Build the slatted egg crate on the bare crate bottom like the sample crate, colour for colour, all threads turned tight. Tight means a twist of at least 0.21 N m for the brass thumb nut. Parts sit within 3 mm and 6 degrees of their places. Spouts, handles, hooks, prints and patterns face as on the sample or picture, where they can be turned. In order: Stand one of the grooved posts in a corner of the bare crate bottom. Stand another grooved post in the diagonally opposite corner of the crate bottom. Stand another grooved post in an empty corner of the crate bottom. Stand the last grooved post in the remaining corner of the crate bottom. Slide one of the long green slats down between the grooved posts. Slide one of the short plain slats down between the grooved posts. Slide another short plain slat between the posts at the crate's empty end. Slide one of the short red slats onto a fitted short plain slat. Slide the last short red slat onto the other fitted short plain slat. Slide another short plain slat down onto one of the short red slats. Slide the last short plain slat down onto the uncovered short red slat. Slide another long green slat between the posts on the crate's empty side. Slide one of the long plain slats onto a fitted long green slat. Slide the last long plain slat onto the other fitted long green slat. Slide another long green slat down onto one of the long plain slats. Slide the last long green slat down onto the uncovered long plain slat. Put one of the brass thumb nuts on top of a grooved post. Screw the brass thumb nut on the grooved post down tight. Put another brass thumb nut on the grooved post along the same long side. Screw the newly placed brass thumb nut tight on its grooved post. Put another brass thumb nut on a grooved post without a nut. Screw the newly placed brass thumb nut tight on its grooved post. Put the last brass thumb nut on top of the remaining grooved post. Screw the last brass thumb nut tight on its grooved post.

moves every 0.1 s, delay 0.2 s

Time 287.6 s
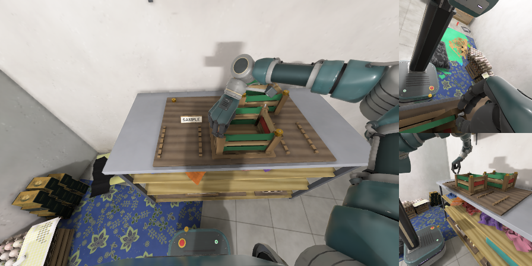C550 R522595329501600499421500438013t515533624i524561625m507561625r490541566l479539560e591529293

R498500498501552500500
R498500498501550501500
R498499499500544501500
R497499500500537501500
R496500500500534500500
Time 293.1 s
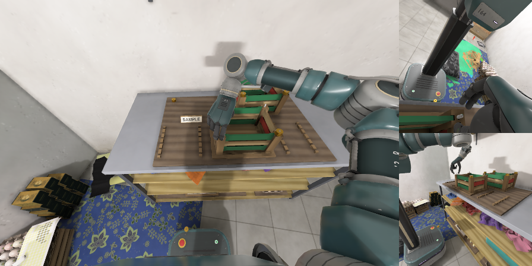C551 R521593328500600499472499404031t515524624i524570625m507570626r490541566l479539560e582539302

R499501500501463499500e489482503
R498501500501472499500e494479499
R498501499501480499500e500482496
R499501499500488500500
hold
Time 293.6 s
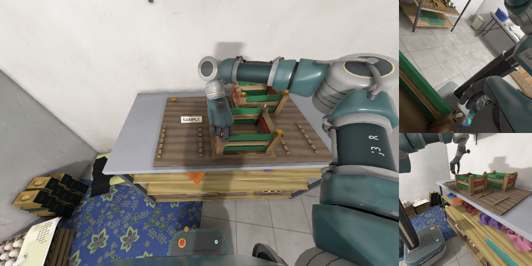C550 R521594328501600500534500406031t515524624i524570625m507570626r490541566l479539560e570531307

hold
hold
R499501501t500502500i500498500m500497500
R500501502t500505500i500495500m500494500
R500501502
R499501501501501500500t500504500i500495500m500494500
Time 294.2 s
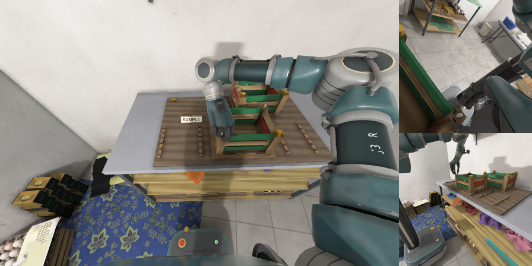C550 R522594328501600500537499407029t515525624i524569625m507568626r490541566l479539560e569531307

R498501500501507500500t500503500i500495500e515499493
R499500499500514499500t500503500
R499500499500521500500t500503500
R499500500500526500500i499498499m500498499l500500499
R499500500500533500500t501509498i499495499m500495498r500500498l500500498e531503484
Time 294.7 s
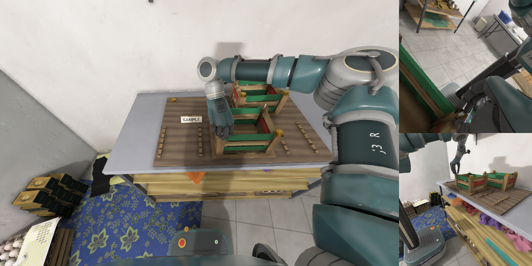C550 R522595329502600500524500403016t515530624i524561625m507561626r490541566l479539560e571530306

R499500499500539500500t500501500i500499500m500499500r500499500l500500499
R499500499500545500500t501506498i500498499m500498499r500500499e541502475
R499501499500548501500t500497501i500503501m500503501r500500501l500500501
R499500499500550501500e547504465
R499500499500550501500
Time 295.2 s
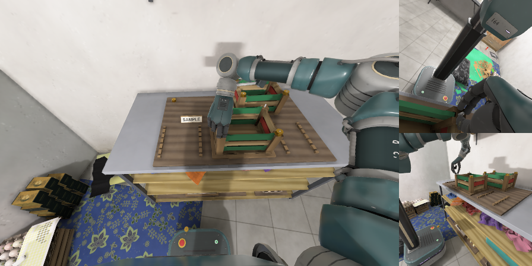C551 R522595329502600500455501411007t516536623i523558624m507558624r490540565l479539559e585531298

R498500499501550500500e543500458
R498500499501550500500
R498500498500551501500e535498456
R498500498500549501500
R497500499500543501500
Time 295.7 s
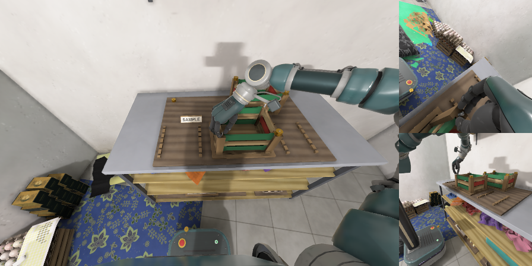C550 R521594329501600500401501484013t515533624i523561626m507561625r490540566l478539559e601528282

R497500500500537501500e515490471
R497500500500535500500
R497500499500533499500e512498480
R497501499500531499500e516515485
R500502501500530500500e518524488
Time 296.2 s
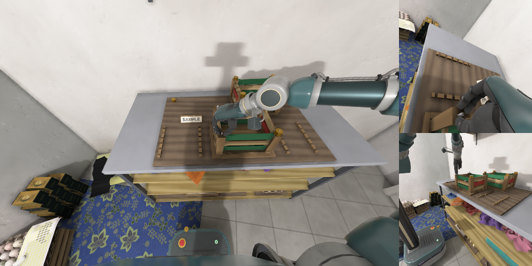C550 R521594329500600501416499554013t515533624i523561626m507561625r490540566l478539559e602517274

R500502501500533500500e515528493
R499501500500539499500e512529500
R498501499500544499500
R498501499500548499500
R497501499500550499500
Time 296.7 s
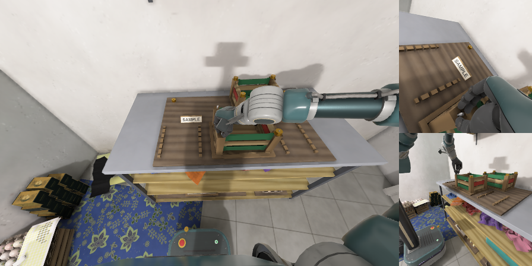C550 R521594329500600501465499594013t515533624i523561626m507561625r490540566l478539559e601525281

R497501499499551499500
R498501499499550500500e473492520
R499501499499548500500e475489514
R499501499499545499500
R499501500499539499500
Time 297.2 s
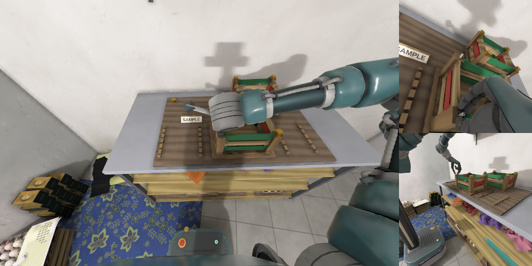C550 R521594329500600501552499585013t515533624i523561626m507561625r490540566l478539559e579518298

R499501500499531500500e498502502
R499501500500524500500
R499500499500517500500e506496495
hold
R498500500500502500500
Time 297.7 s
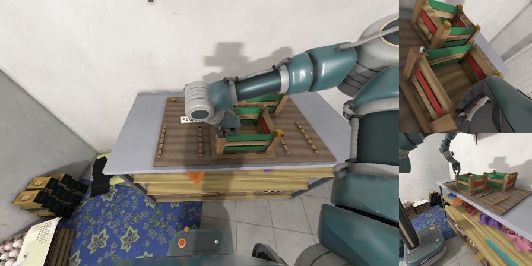C550 R522595329501600501591499540013t515533624i523561626m507561625r490540566l478539559e568517303

hold
hold
hold
R498500499t500499500i500501500m500501500
R498500499500499499500t500493500i500506500m500507500
R498499499500492499500t500491500i500508500m500509500
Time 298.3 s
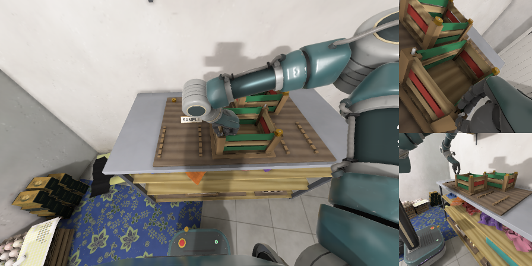C550 R522594329501600501593499537013t515533624i523561626m507561625r490540566l478539559e567517304

R498499499500483500500m500507500
R499499499500473500500
R499500499501465499500e542500477
R499500499501458499500
R498500499500453500500e560508463
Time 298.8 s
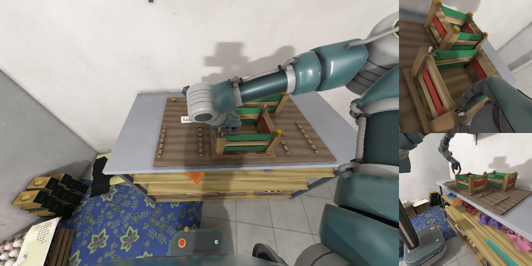C550 R522594329502600501573498569030t515524624i523569626m507569625r490540566l478539559e573516300

R499500500500450500500
R499500501501449500500e566521449
R499500501502450500500
R498499501502452501500e554526447
R498499501501457501500
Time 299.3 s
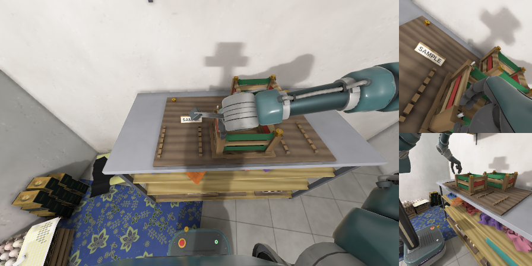C550 R521593329501600502490498599030t515524624i523569626m507569625r490540566l478539559e596520284

R498500501500461501500
R497501501500463500500
R497500501500465500500
R498500499500466501500e517529484
R498501498500466501500e517539489
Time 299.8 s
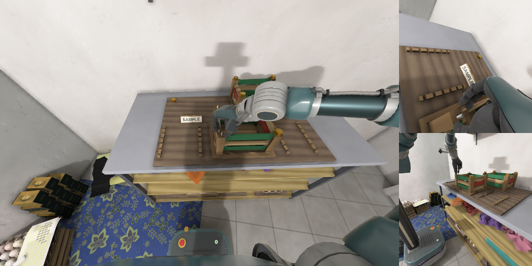C550 R521594330500600502426499567030t515524624i523569626m507570625r490540566l478539559e605525275

R500502498500463500500e512543496
R499502498500459499500
R498502498500454499500
R498501499500451499500
R498501499500449499500
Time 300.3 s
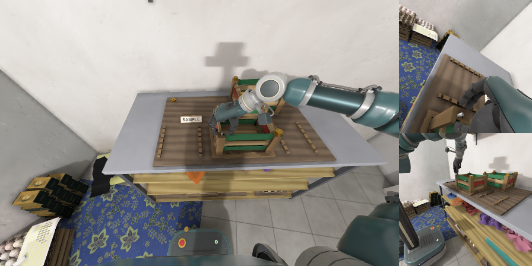C550 R521594329499600500400499501030t515524624i523569626m507570625r490540566l478539559e604539281

R499501499500449499500e479507525
R499501500500449499500
R498501500500449499500e474500523
R498502499500450499500e474495520
R499501499501452499500
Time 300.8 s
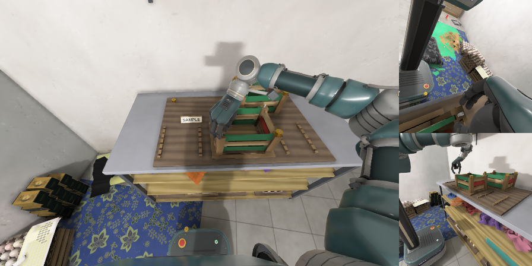C550 R521594329500600499440500420030t515524624i523569626m507570625r490540566l478539559e588541298

R499501500501458499500e483498511
R499502500501464499500e489496506
R499501500501472499500e494490502
R498501499500479499500e499486498
R498501499500487499500
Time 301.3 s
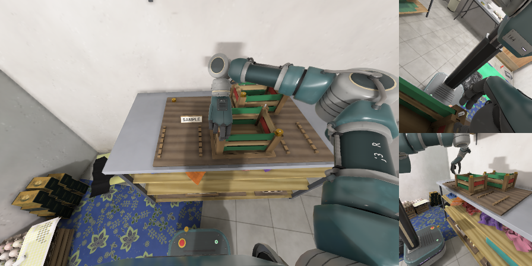C551 R522594329501600500508500400030t515524624i523569626m507570625r490540566l478539559e575537306

R499501499500494500500
hold
hold
R498500499i500499500m500499500
R497500496t500505500i500494500m500495500
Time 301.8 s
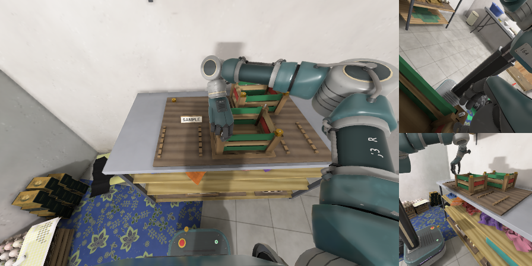C550 R522595329501600500521500402030t515524624i523569626m507570625r490540566l478539559e572535307

R497500494
Ri500494500m500495500
R498501498501501500500t500504500i500496500m500495500
R498501499501507500500t500503500e517499491
R499500500500513500500t500503500
